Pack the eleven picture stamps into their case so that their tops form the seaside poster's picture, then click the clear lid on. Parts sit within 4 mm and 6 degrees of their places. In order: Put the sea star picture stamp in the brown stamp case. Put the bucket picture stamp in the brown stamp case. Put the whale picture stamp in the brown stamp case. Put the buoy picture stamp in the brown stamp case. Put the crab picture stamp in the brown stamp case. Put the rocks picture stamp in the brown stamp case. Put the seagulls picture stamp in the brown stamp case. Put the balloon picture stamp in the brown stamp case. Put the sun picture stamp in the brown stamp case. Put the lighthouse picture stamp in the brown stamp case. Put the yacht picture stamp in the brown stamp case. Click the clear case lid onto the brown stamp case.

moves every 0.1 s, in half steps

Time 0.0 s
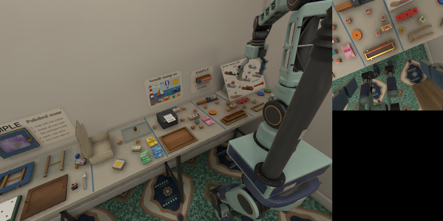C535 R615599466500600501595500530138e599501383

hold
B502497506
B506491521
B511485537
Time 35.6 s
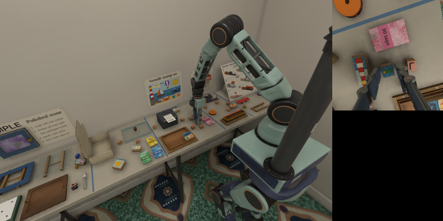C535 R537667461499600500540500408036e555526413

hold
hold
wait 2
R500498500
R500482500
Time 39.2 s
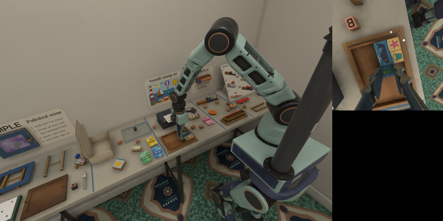C535 R506666424499600500543500410027e544525389

R500500500500500500507
hold
hold
R500492500
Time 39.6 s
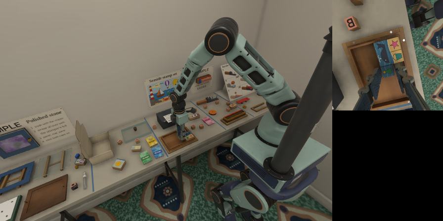C535 R506666424499600500543500410034e544525389

R500480500
R510468507
R531464519
R557464539
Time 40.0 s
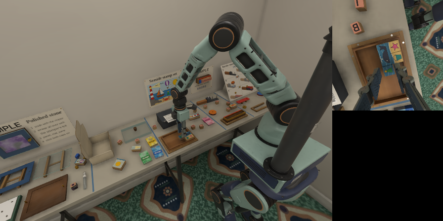C535 R507661425499600500544500410034e548521388

R580470555500502500500
R593476565500502500504
R600482569
R600486569
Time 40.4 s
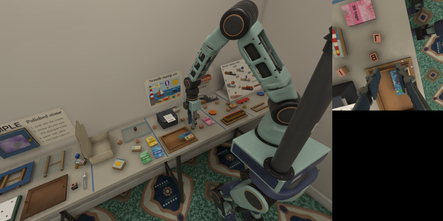C535 R525655437499600500543501410037e559515395

R598490568501502498500
R600492569
R600494569
R600496569498502499500
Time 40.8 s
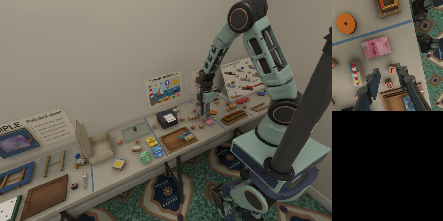C535 R547653452499600501542501409038e568513404

R600498569
R601500572501502498500
R599500571
R598502568
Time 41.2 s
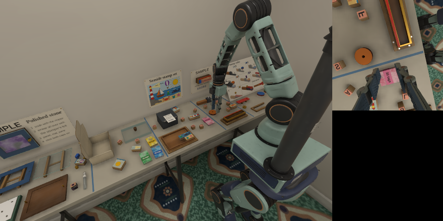C535 R572652469499600500541500409038e576514414

R600504569501502498500
R601506572
R599508571
R598512568502502501500
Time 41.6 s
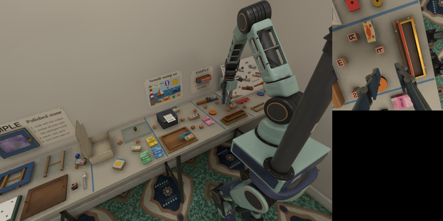C535 R594654485500600500540500408038e584519426

R596516567
R586520560501502498500
R568526547
R543524530
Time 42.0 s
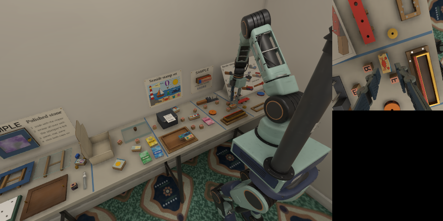C535 R613658497500600499539500408038e593527437

R522518515
R506512505
hold
hold
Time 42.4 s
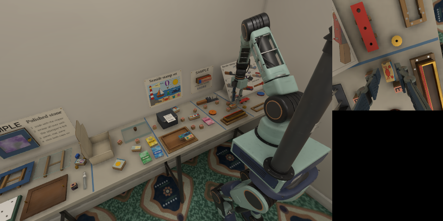C535 R616661499500600500539500408038e594530440

hold
R500502500
R500508500
R500512500
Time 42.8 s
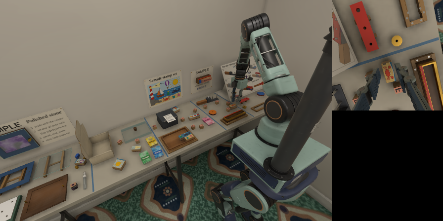C535 R615662499500600500539500408038e594530440

R500512500502502501500
R500510500
R500510500
R498512499
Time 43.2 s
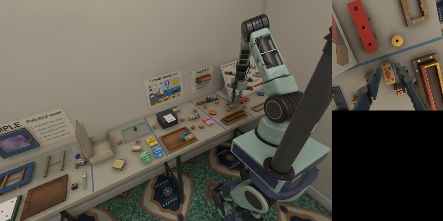C535 R615664499500600501538501407038e595531441

R500512500
R500512500
R500510500
R498510499
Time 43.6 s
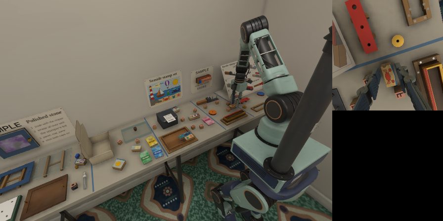C535 R615667499500600501538501407038e595532442

hold
R500502500
hold
hold
R500500500500500500483
